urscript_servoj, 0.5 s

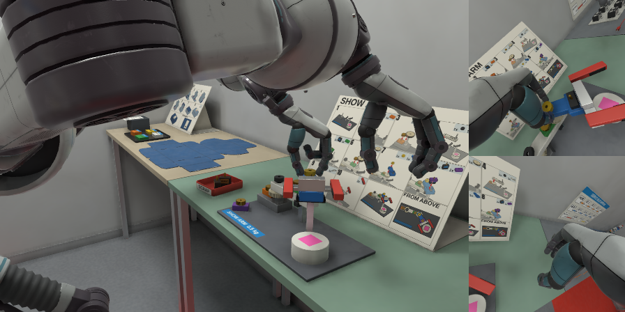R joints -17 118 62 108 72 -78 70, 772 -387 254, -2 -4 -100, 91 -41 0, 54, tips 21 21 153, 30 95 155, 5 95 155. L joints 148 22 -109 107 69 -63 80, 748 -107 159, 0 -1 -100, -97 24 0, 13, tips 21 -35 153, 23 -83 155, 9 -54 92. Torso joints 282. Base. Camera 332 -915 458, 25 93 -28, 96 -26 -2
servoj([-0.3049, 2.0590, 1.0856, 1.8902, 1.2495, -1.3618, 1.2150]) # right
rq_move(140) # right
set_thumb([0.021, 0.021, 0.153]) # right
set_index([0.030, 0.095, 0.155]) # right
set_middle([0.005, 0.095, 0.155]) # right
servoj([2.5815, 0.3799, -1.9096, 1.8639, 1.2018, -1.0913, 1.3993]) # left
rq_move(226) # left
set_thumb([0.021, -0.035, 0.153]) # left
set_index([0.023, -0.083, 0.155]) # left
set_middle([0.009, -0.054, 0.092]) # left
set_torso([0.282])
set_base([0.000, 0.000, 0.0000])

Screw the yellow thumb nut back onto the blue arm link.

servoj([-0.3065, 2.0585, 1.0847, 1.8907, 1.2485, -1.3605, 1.2157]) # right
rq_move(139) # right
set_middle([0.006, 0.095, 0.155]) # right
servoj([2.5075, 0.4776, -1.8573, 1.7876, 1.5108, -0.7799, 0.5047]) # left
rq_move(255) # left
set_thumb([0.024, -0.060, 0.145]) # left
set_index([0.027, -0.059, 0.146]) # left
set_middle([0.009, -0.054, 0.085]) # left
set_torso([0.283])
